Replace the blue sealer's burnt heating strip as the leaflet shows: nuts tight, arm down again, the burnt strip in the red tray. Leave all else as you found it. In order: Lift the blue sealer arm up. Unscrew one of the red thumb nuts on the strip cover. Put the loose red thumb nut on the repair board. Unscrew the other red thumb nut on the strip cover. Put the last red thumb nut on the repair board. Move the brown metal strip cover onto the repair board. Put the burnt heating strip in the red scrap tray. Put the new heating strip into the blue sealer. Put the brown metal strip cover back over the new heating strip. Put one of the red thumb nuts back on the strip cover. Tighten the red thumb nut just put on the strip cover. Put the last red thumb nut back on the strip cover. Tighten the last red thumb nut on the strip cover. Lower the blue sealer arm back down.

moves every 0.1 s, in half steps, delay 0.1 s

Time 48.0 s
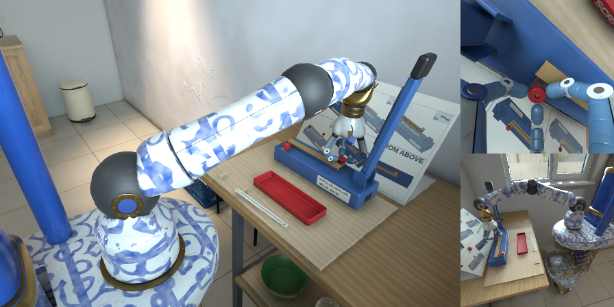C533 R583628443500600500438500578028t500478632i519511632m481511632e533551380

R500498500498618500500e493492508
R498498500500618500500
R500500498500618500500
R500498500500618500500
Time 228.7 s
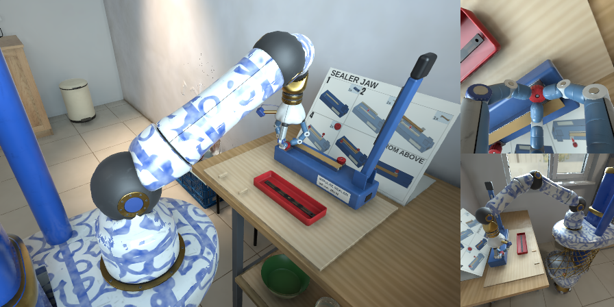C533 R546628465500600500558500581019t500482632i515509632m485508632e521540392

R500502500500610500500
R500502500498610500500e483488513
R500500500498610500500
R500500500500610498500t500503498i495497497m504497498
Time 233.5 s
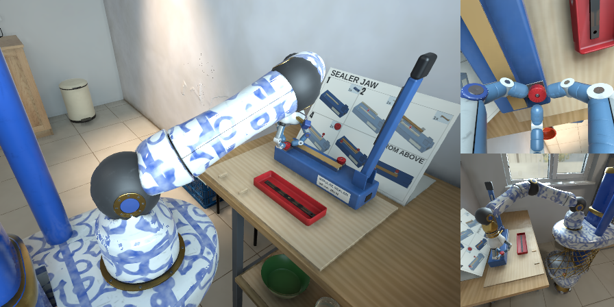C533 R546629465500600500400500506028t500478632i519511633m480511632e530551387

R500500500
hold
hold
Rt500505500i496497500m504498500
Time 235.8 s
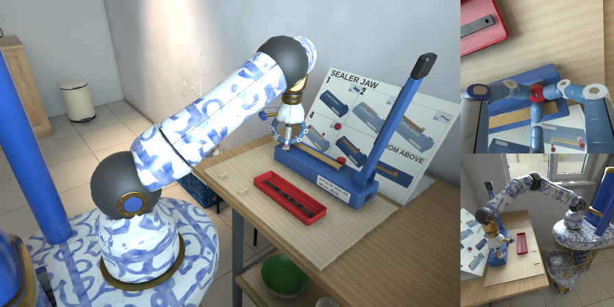C533 R546628465500600500531500595019t500482632i515509632m485508632e524542390

R500500500500610500500
R500500500500608500500t500507496i491495494m509495495
R500500500500608500500i490494493m509495494
R500500500498610500500e483488511
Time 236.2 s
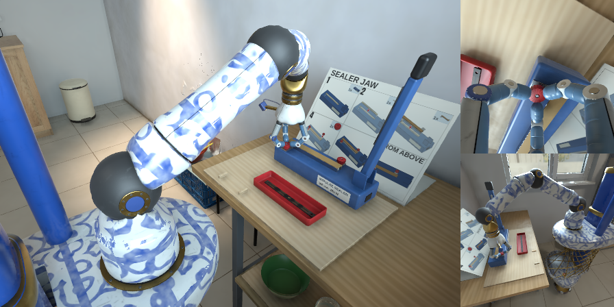C533 R546628465500600500591500541019t500482632i515509632m485508632e520538393

R500500500498610500500t500508495i489493493m511494493
R500500500500610500500t500509494i488493492
R500500500500610498500i487493491m512493492
R500500500498608500500e481490513
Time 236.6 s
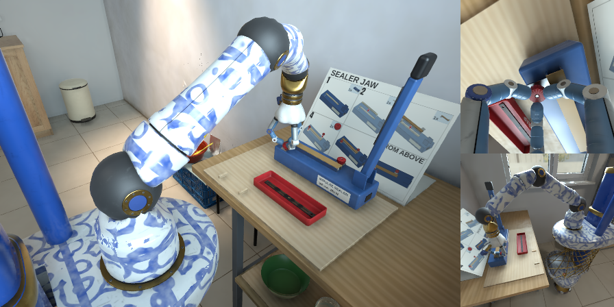C533 R546628465500600500592500460019t500482632i515509632m485508632e516536396

R500500500500608500500
R500500500500610500500
R500500500498586498500e485496511
R500500500498542498500
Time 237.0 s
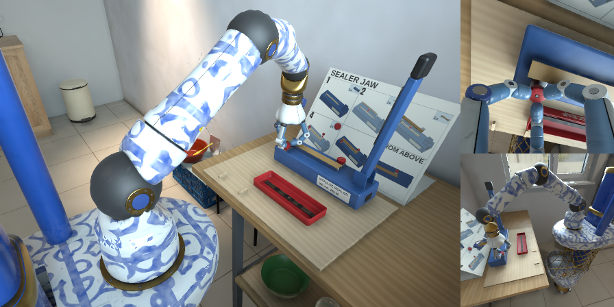C533 R546628465499600500536500407019t500482632i515509632m485508632e511533399

R500500500500510500500
Rt500508495i490493493m511495493
Rt500506496i492494495m509496495
Rt500503498i496497498m505498498
Rt500501500i499500500m501500500
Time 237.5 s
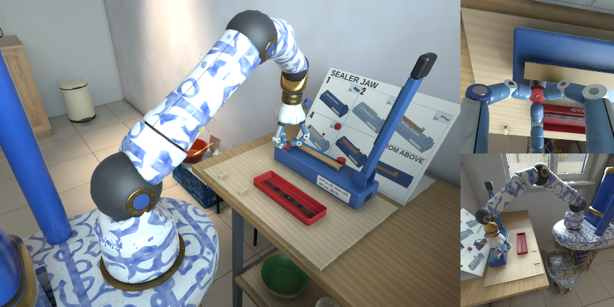C533 R546628465500600500526500403019t500482632i515509632m485508632e511533399

Rt500499500i501500500m499500500
R500500500t500498500i502501500m498501500
Rt500497500i503501500m497502500
Rt500496500i503502500m497502500
Ri503502500
Ri502501500m499501500
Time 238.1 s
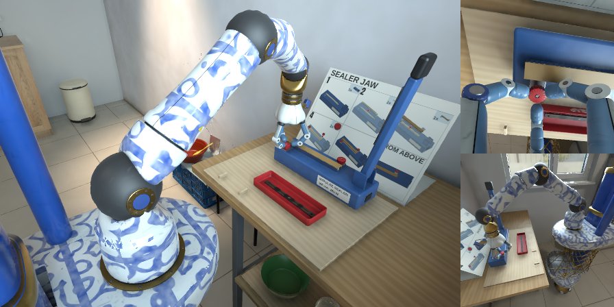C533 R546628465500600500526500403026t500478632i518511632m482510632e511533399

R500498500500476500500
R500498500500432500500
R500500500500400500500
R500500500502390500500
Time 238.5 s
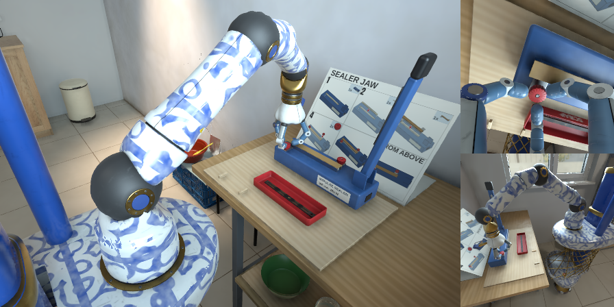C533 R545628465500600500557500418028t500478632i519511632m481511632e511534399

R500498500502390500500e525512482
R500498498500392500500
R500500500500390500500
R500500500500390502500
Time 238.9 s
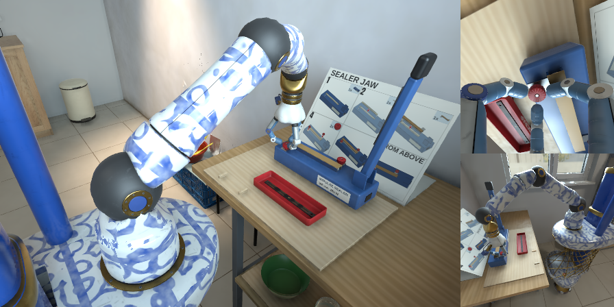C533 R546628465500600500599500486028t500478632i519511632m481511632e516536395

R500500500500390502500
R500498500500390500500e523516485
R498500500502390500500
R502500500502390500500
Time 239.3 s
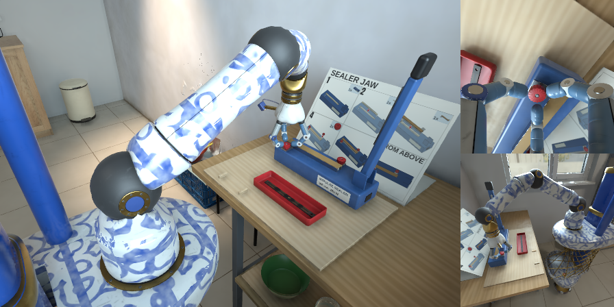C533 R546628465500600500577500564028t500478632i519511632m481511632e520539392

R500500500500390500500
R500500500500390500500
R500502500500392500500e519524489
R500500500500392500500
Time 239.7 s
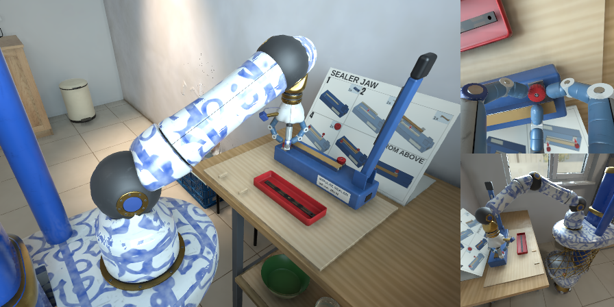C533 R546628465500600500505500600028t500478632i519511632m481511632e524542390

R500500500500390500500
R500500500500390500500
R500502500500390500500e515524491
R500502500502390500500
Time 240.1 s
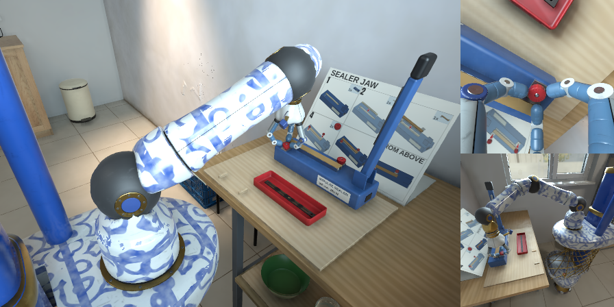C533 R546628465500600500430500571028t500478632i519511632m481511632e527546388

R500502500502390500500
R500500500500390500500
R500500500500414500500
R500500500500458500500
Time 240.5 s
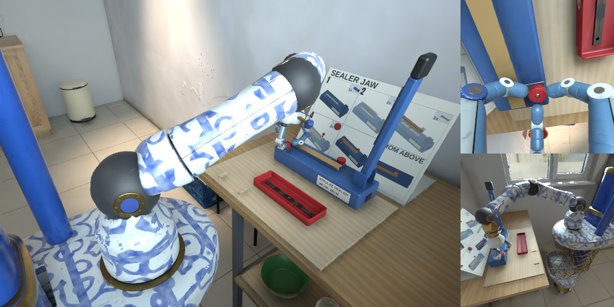C533 R546629465499600500400499498028t500478632i519511632m481511632e530551387

hold
hold
hold
Rt500505500i496498500m504498500
hold
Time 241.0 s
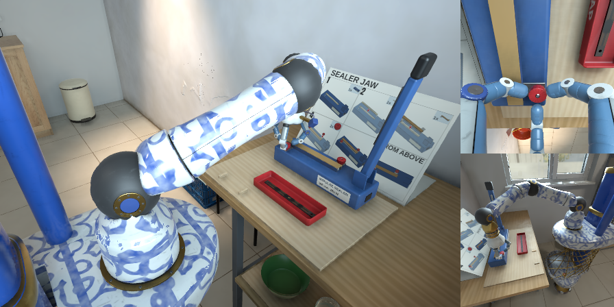C533 R546629465500600500401500488028t500478632i519511632m481511632e530551387

Rt500505500i496498500m504498500
Rt500499500i499499500m501500500
Rt500502499i496497497m504498498
Rt500502498
Rt500503499i495497497
hold
R500500500500524500500e502502498
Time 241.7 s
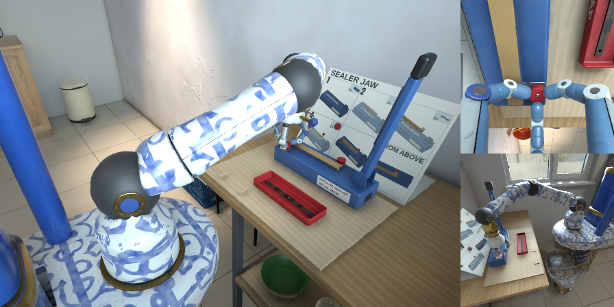C533 R546629465500600500401500489019t500482632i516509632m485509632e530551387

R500500500500566500500m504498498
R500500500500594500500
R500500500500604500500t500503498i494498497m504496497e490484505
R500500500500606500500i493498497m504496497
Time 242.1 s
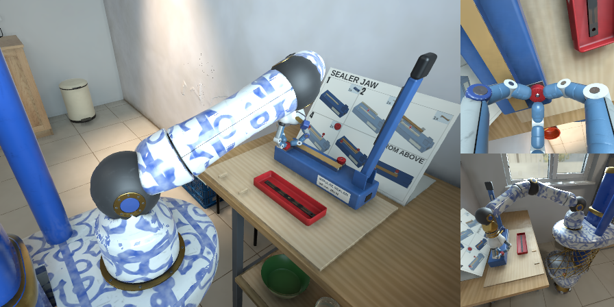C533 R546629465500600500408500539019t500482632i516508632m486509632e529549387

R500500500498606500500t500504497i492498496m505495496
R498500500498606500500m506494496e489486509
R500500500500606500500t500506497i491498495m507494495
R500500500500606500500i491497495
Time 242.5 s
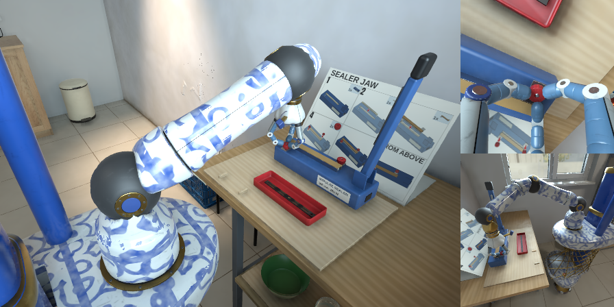C533 R546629465500600500455500589019t500482632i516508632m486509632e527546389

R500500500500606500500t500507496i490497494m508494494
R498500500500604500500i489497494m509493494
R498500500500604500500e487486509
R498500500500606500500t500508495i488496493m510492492
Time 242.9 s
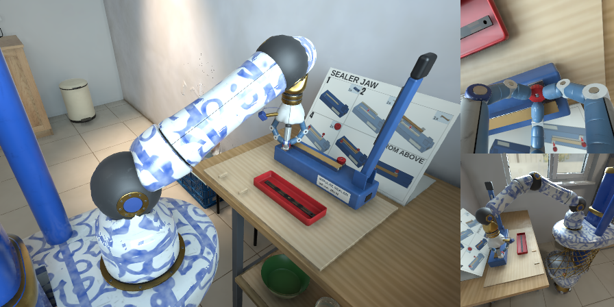C533 R546629465500600500533500595018t500482632i516508632m486509632e523541391

R500500500500606500500t500509494i487495492m511491491
R498500500498606500500
R498500500500606500500t500510494i486495491m512490490e485488511
R498500500500606500500
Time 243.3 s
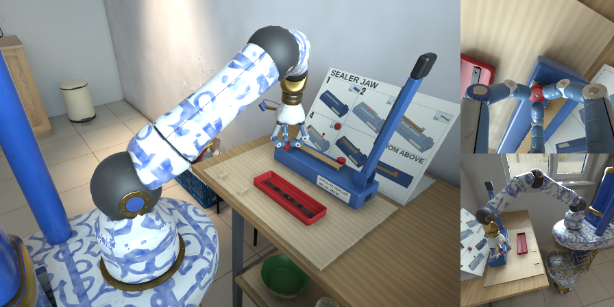C533 R546629465500600500590500543018t500482632i515508632m486509632e519538393

R500500500500606500500t500511493i484494490m513489489
R500500500500598500500
R500500500500584500500t500512492i483494488m514488487
R500500500498560500500i482494488e492496506
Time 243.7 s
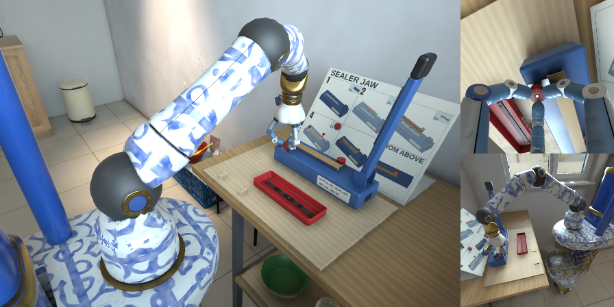C533 R546629465500600500595500467018t500483632i516508632m486510632e515535396

R500500500500528500500i481494487m515487486
R500500500500508500500t500513491m515486486
Ri480493486m516486485
Ri480494486
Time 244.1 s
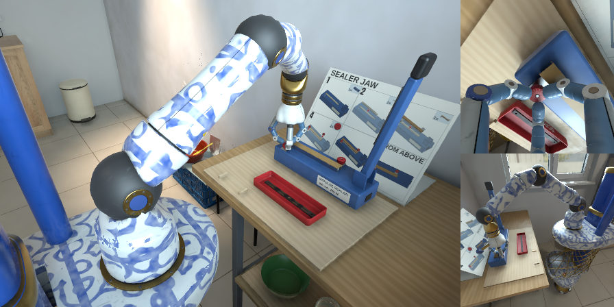C533 R546629465500600500582500443018t500483632i516508632m486510632e514535396

R500500500500514500500i480494487m515486486
R500500500500538500500
R500500500500550500500
R500500500498546500500
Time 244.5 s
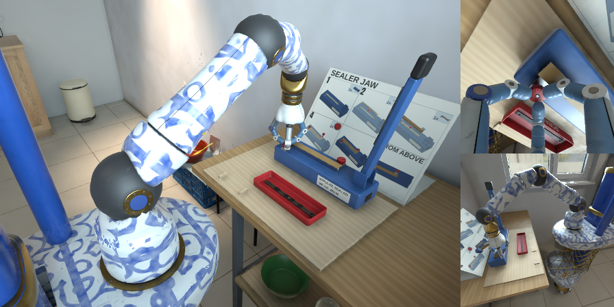C533 R546629465500600500575500433018t500483632i516508632m486510632e514534397

R500500500498540500500
R500500500500536500500t500512491i481496487m514485486
R500500500500528500500
Ri480497488m513484487
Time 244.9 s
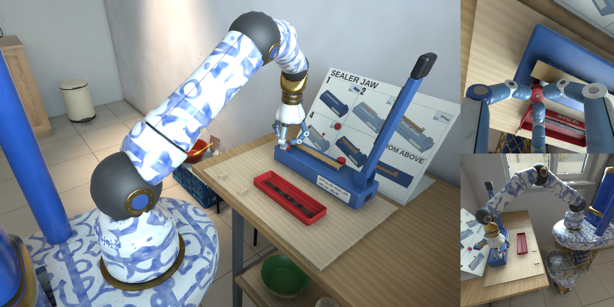C533 R545628465500600500551500414018t500483632i516507632m486510632e512533398

hold
hold
Rt500506496i490497495m508492494
Rt500500499i499500500m501500500
Rt500499500i501500500m499500500
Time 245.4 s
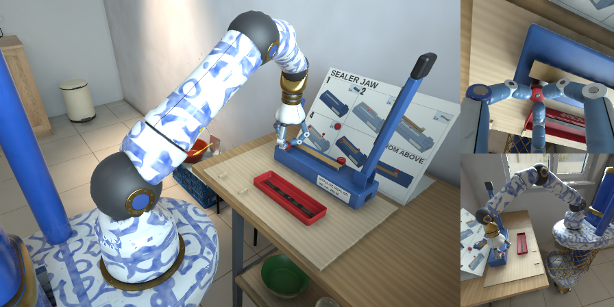C533 R545628465500600500547500412019t500483632i516507632m487511632e511533399

R500500500t500498500i502501500m498501500
Rt500497500i503502500m497501500
Rt500495500i504503500m495502500
Rt500491500i508506500m491504500
